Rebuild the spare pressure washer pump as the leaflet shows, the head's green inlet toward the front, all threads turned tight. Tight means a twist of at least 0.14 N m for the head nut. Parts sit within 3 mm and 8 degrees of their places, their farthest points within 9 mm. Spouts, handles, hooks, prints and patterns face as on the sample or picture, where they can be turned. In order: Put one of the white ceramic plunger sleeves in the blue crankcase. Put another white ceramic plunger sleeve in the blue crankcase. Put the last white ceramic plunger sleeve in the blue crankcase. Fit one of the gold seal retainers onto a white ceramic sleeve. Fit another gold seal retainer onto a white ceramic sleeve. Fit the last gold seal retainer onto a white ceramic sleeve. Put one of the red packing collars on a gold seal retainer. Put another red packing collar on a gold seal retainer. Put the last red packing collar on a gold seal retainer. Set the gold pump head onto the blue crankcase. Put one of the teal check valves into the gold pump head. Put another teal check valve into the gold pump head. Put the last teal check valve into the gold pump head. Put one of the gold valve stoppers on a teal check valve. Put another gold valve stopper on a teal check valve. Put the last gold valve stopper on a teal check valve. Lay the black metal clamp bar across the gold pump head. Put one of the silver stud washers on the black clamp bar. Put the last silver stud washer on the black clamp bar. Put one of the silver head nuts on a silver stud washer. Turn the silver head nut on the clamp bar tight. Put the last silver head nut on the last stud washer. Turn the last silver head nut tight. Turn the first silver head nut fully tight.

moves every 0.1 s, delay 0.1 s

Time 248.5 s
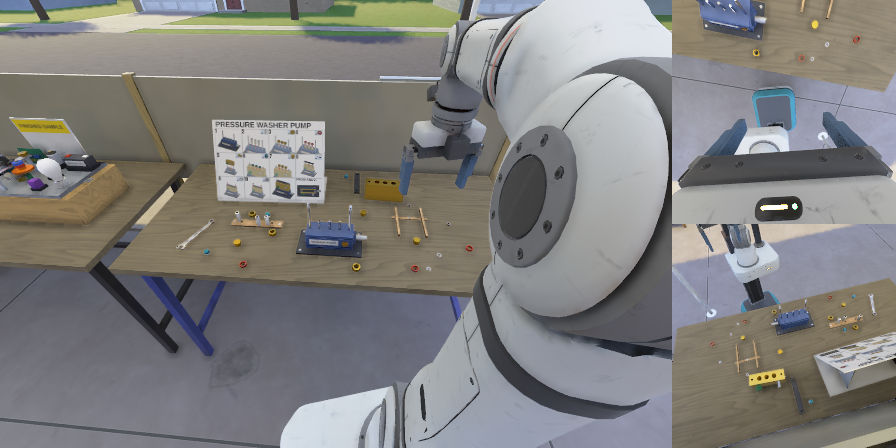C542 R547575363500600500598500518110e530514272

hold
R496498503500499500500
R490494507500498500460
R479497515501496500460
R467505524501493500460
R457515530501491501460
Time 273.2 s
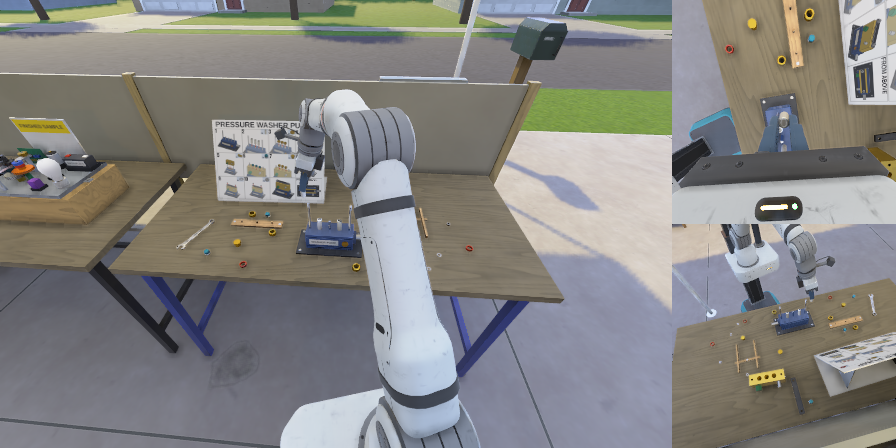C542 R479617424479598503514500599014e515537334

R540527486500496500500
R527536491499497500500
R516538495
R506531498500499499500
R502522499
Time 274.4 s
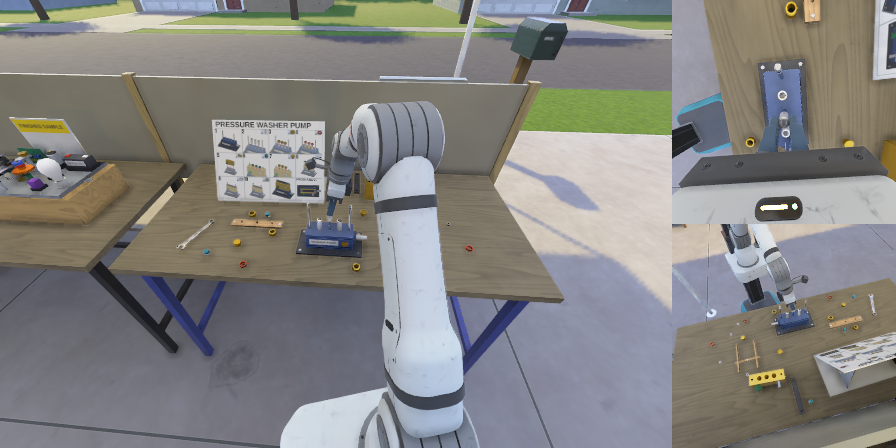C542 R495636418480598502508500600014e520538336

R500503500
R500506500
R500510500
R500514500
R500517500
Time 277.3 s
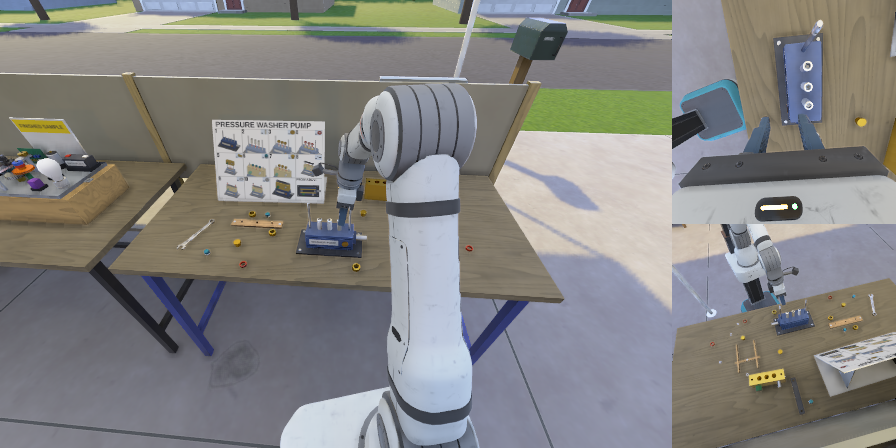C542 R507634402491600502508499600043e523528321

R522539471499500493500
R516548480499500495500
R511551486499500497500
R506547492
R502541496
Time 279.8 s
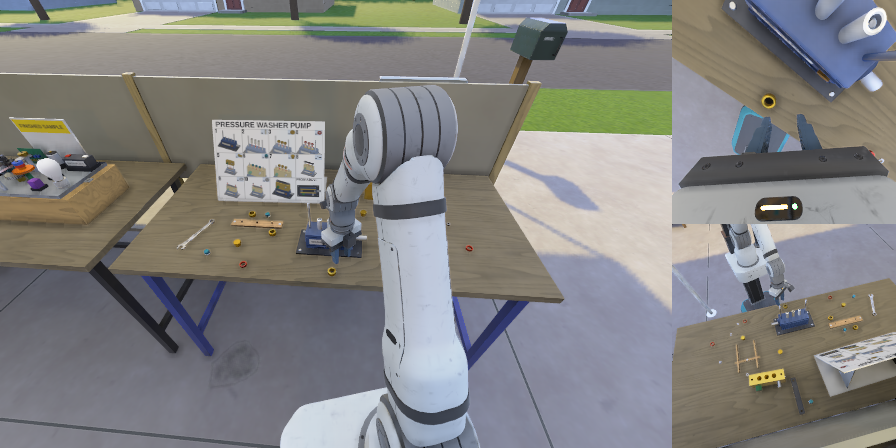C542 R503657387501600500582499558035e517531326

R495522499500510501500
R499519499
R500510500
R500504500500500500500
R500500500
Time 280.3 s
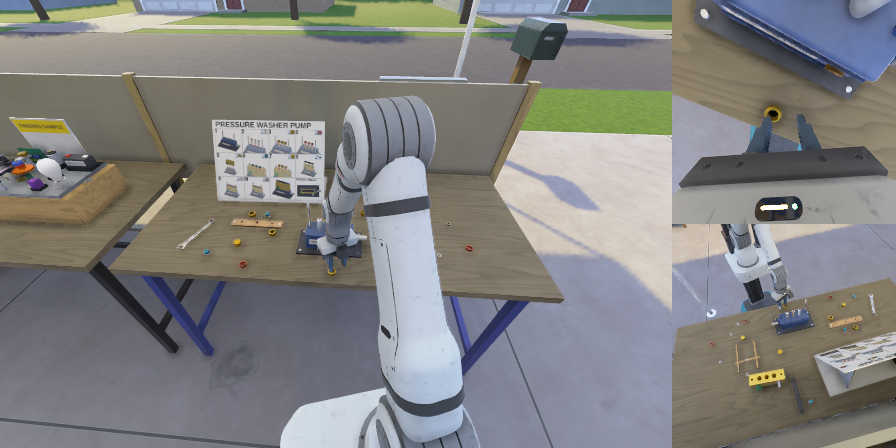C542 R500666387500600500590500543035e514535331

hold
hold
R499494500500497500500
R499489500500494500500
R498486500500489500500
R498489499500485500500
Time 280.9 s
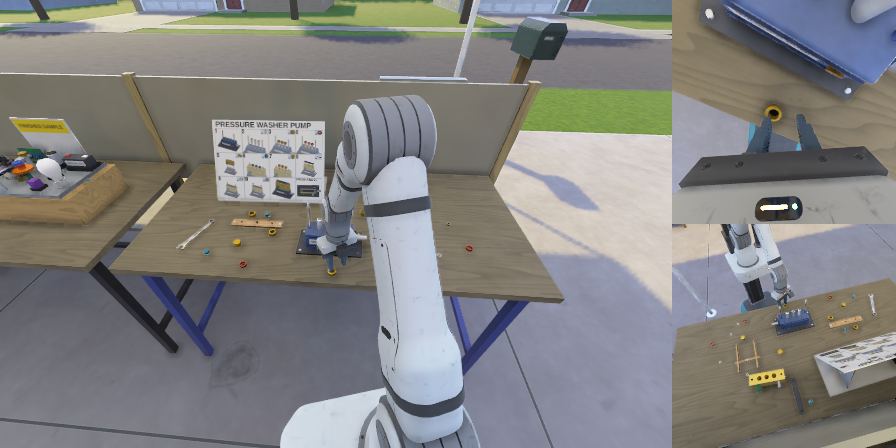C542 R500664387500600500588500548035e515534329

R496492499500482500500
R496494499500481500500
R496496499500481500500
R497497499500480500500
R497499499500480500500
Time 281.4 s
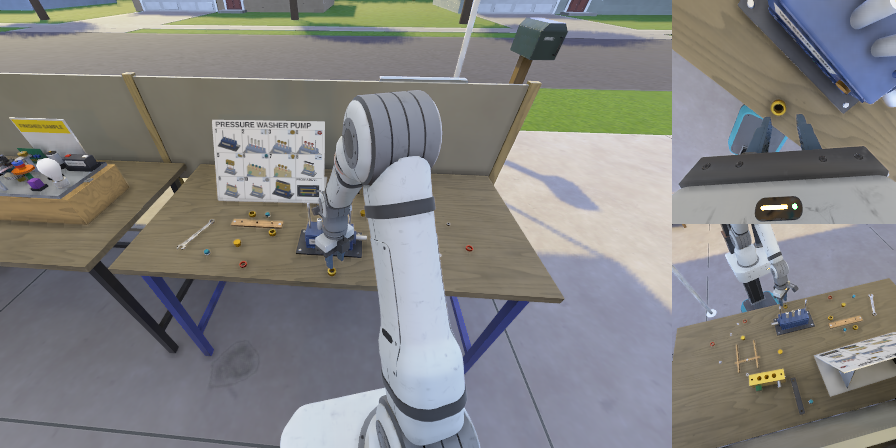C542 R498660386500600500569500572035e514532327

R496501499500480500508
R496503499500481500500
R496505499500482500500
R498508499500485500500
R498511500500488500500
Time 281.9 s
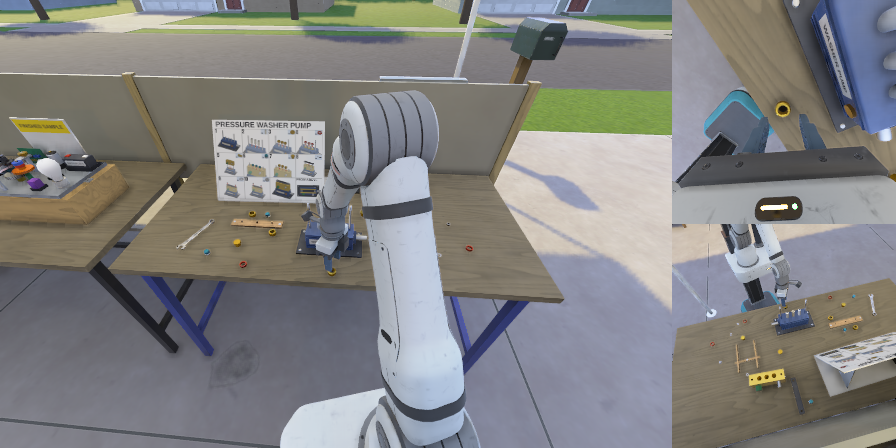C542 R497661386500600500542500591043e513533328

R499514500500493500500
R500514500
R500510499
hold
R500500500
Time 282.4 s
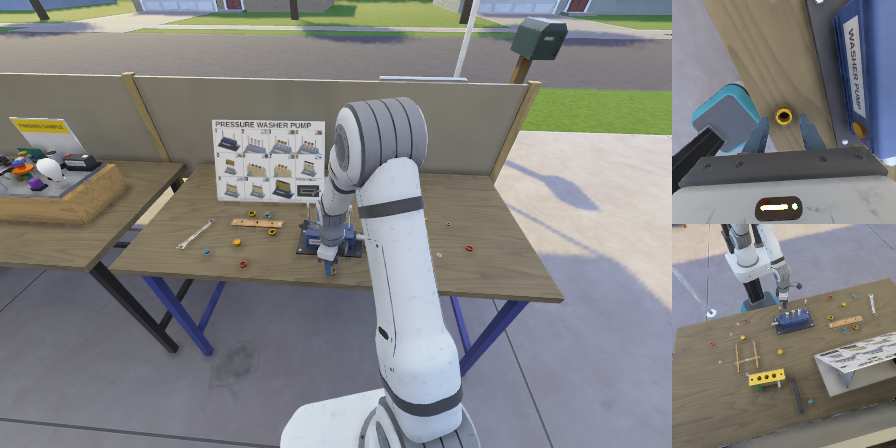C542 R496667386500600500534500594043e512536331

hold
hold
R500504500
R500508500
R500510500
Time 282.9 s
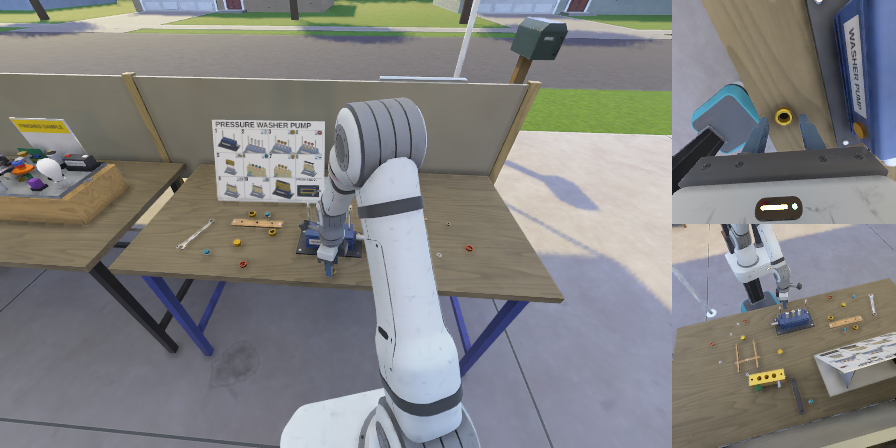C542 R496668386500600500534500594043e512536332

R500508500500500500460
R500505500500500500460
R500502500500500500460
R500501500500500500464
hold
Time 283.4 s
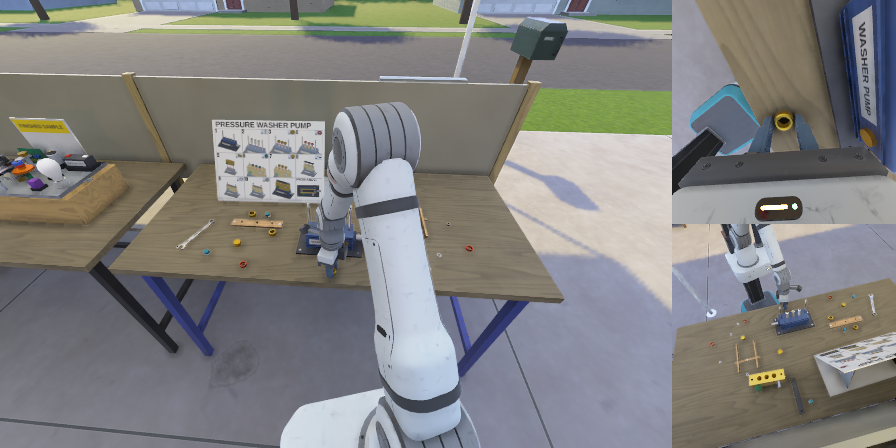C542 R496671386500600500534500594027e511538334

hold
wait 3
R500490501
R500479503500499500500
R499465510500497500500
R499457518500496500500
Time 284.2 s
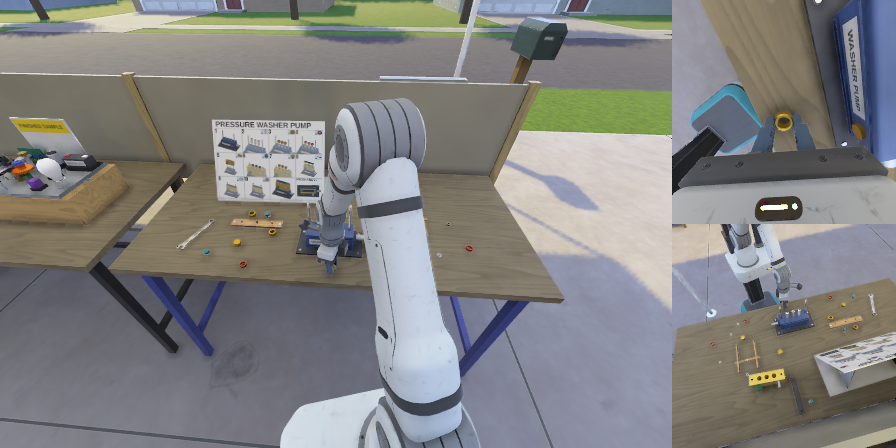C542 R496664387500600500532500595026e513535330

R498453527500494500500
R498454533500493500500
R497458537500491500500
R497462541500491500500
R498468542500490500500
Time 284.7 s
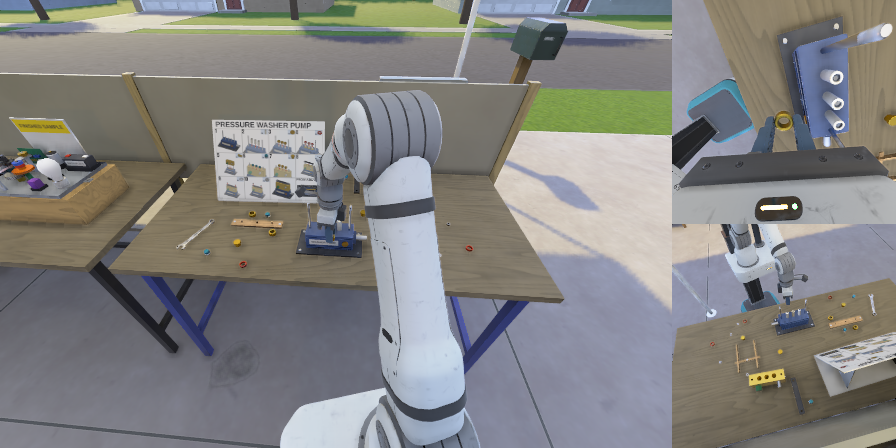C542 R495642404500600500520500598026e515533329

R498475542500491500500
R498491534501492500500
R498505524501494500500
R499514512
R500515505
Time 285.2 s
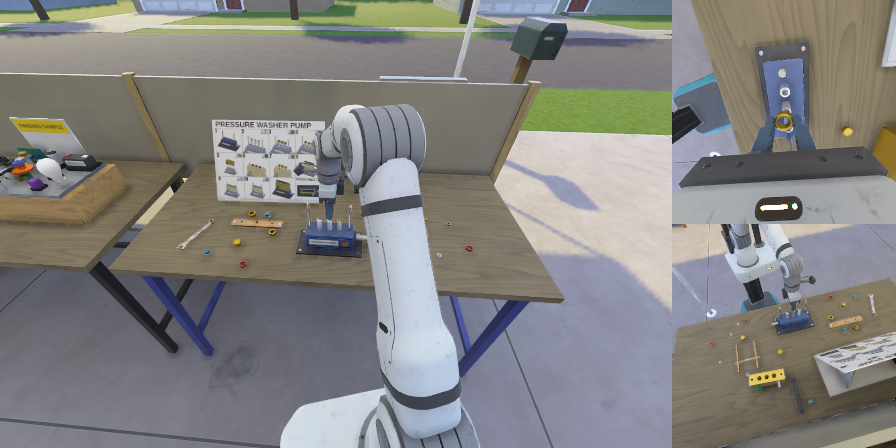C542 R494638418500600500508500600026e514540337

R500510500
R500504499
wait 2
R500500500
R500501500
R500503499
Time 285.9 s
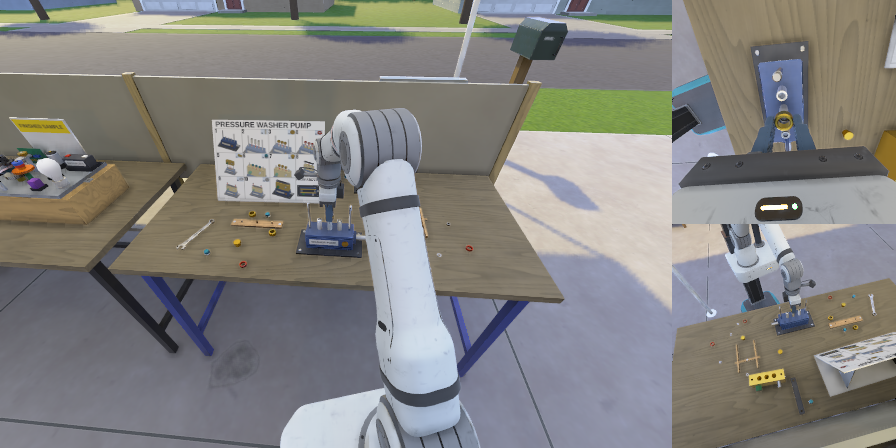C542 R494641418500600500508500600026e514541338

R500506499
R500510500
R500513500
R500515500
R500516499
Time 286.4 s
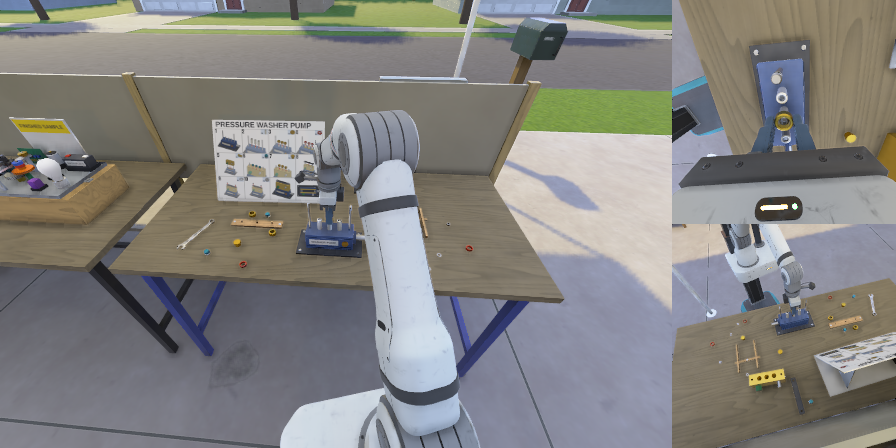C542 R494645418500600500508500600026e513543340

R500517500
R500518500
R500517500
R500515499
R500510499
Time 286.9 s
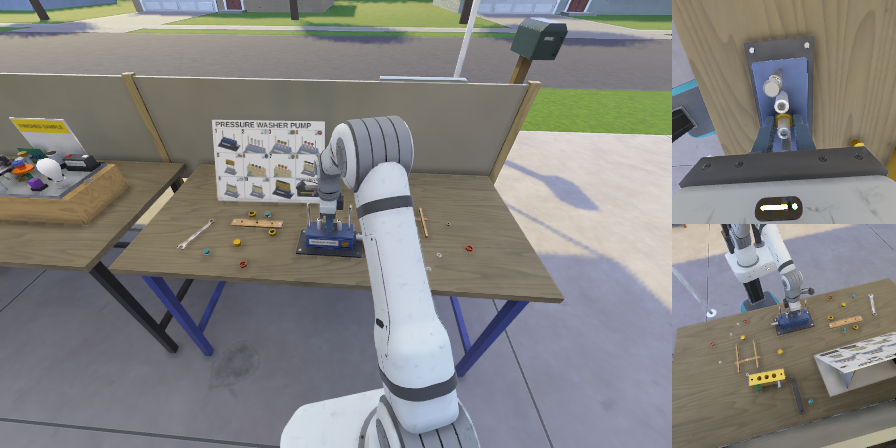C542 R494652419500600501508499600026e513545342

hold
hold
R500505499
R500501499
R500500499
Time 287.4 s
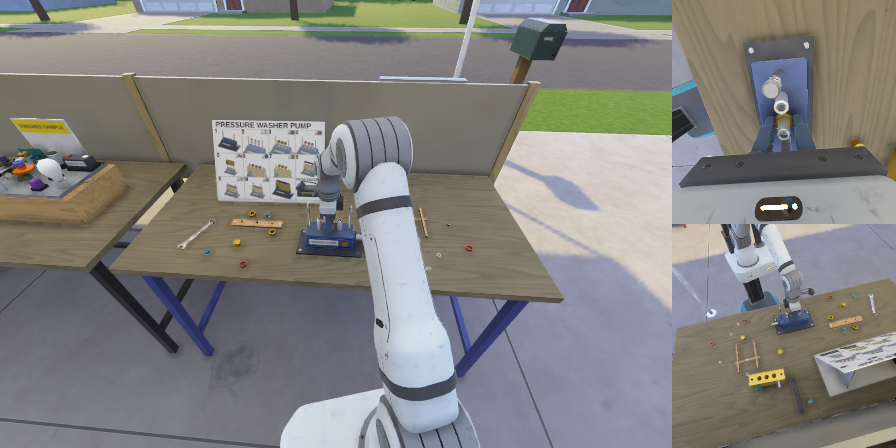C542 R494652419500600500508500600026e513545342

R500500499500500500510
R500500500500500500508
hold
hold
hold
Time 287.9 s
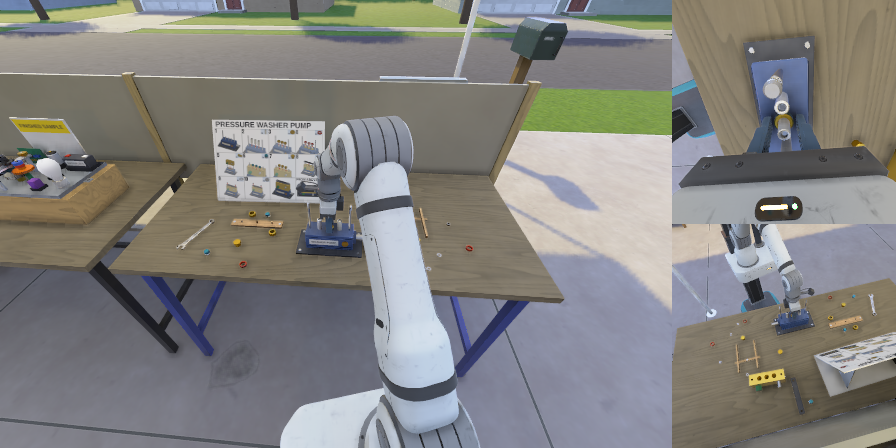C542 R494652418500600500508500600034e513545342

hold
R500488500
R499475500500499500500
R494459501500496500500
R487451503500491500509
R475449506499483500500
R465454509499475500500
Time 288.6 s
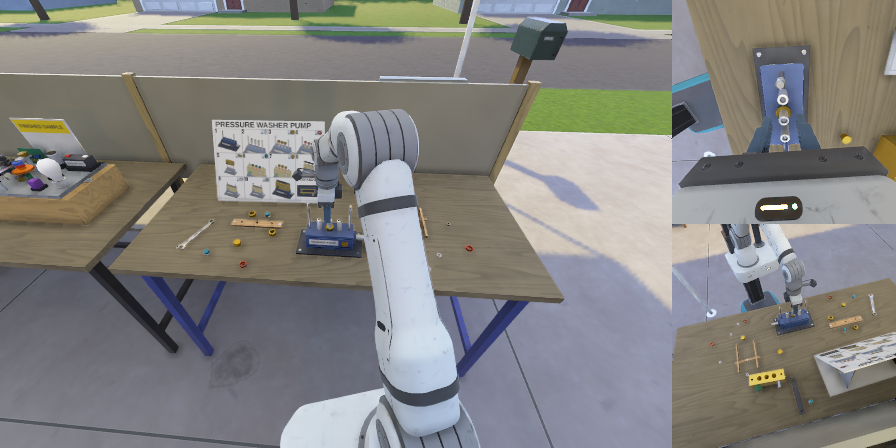C542 R491636419500600501500499600034e512540337

R454468511500468500500
R449481512500465500500
R446495512500463500500
R446506513500463500500
R447519512500463501500
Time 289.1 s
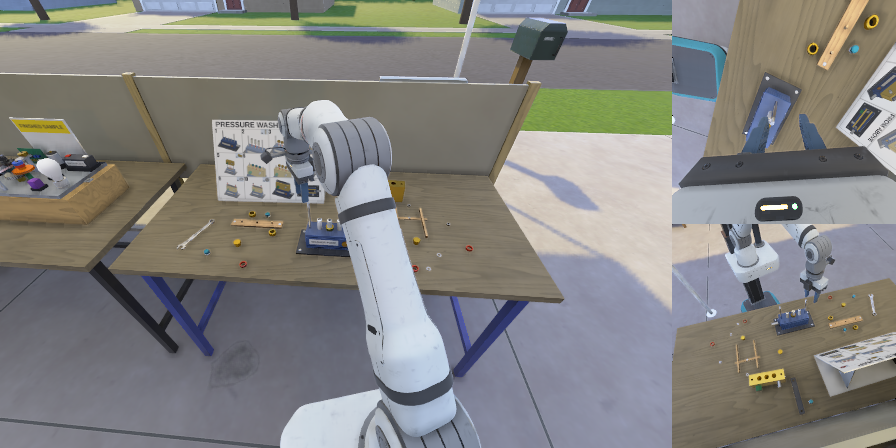C542 R468624425501600500446500584043e500549342

R449528512500464501500
R455538510500468501500
R461546509500473500500
R471553506500480500500
R479556505500486500500
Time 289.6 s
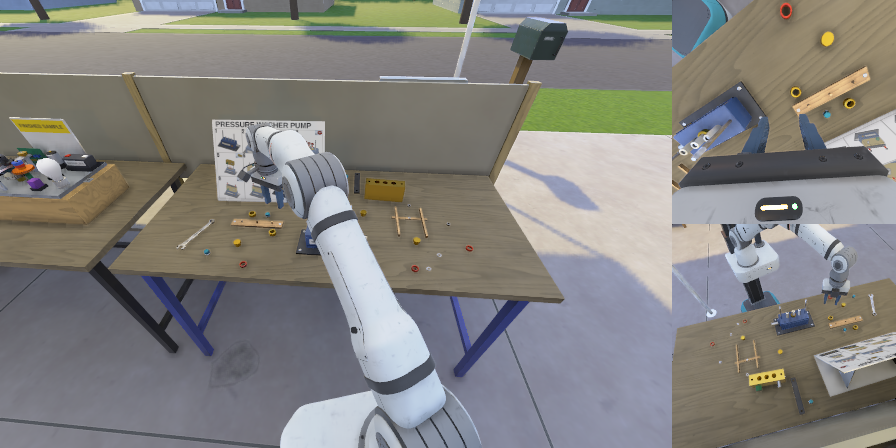C542 R445641430501600500410501543043e487569350

R489555503501492501500
R495549501501496501500
R500537500
R500525500
R500512500
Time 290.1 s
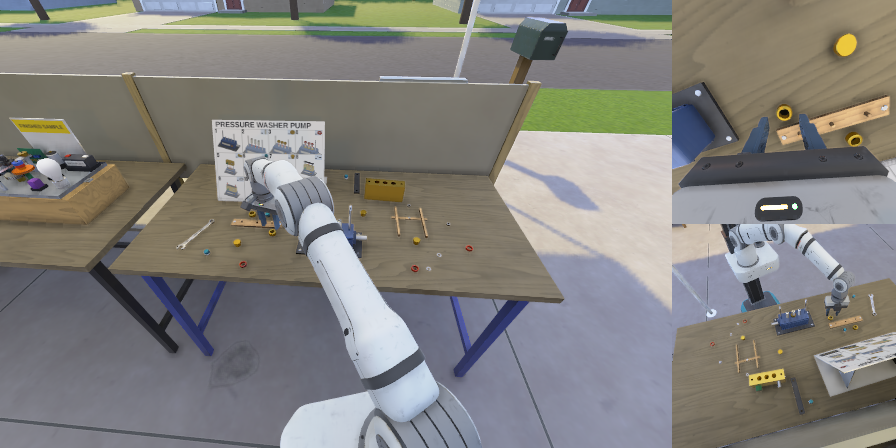C542 R441664431500600500406500533043e484579354

hold
hold
hold
hold
R500507501
R500512501500500500460
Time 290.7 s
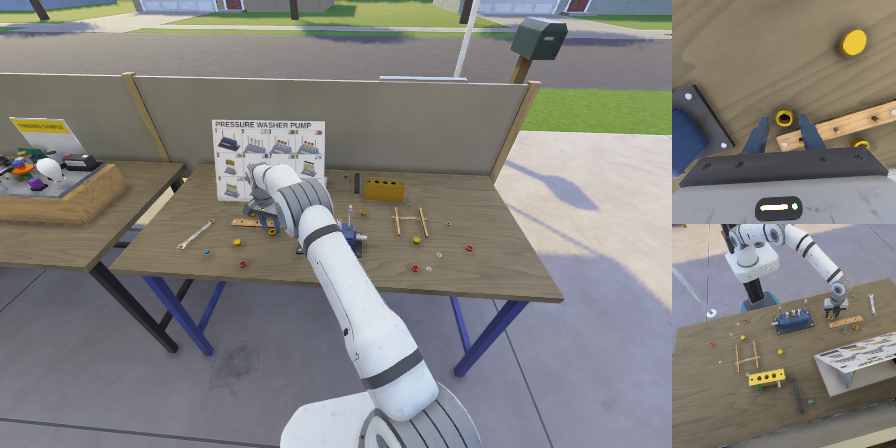C542 R441667431500600500406500534043e484580354

R500512501500500500460
R500505501500500500460
hold
hold
hold
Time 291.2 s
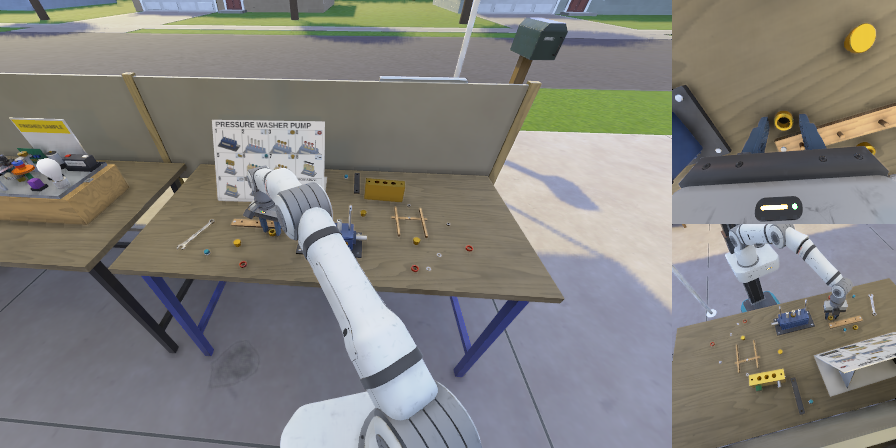C542 R441670432500600500406500534043e483583355

hold
R500500500500500500465
hold
hold
R500490499
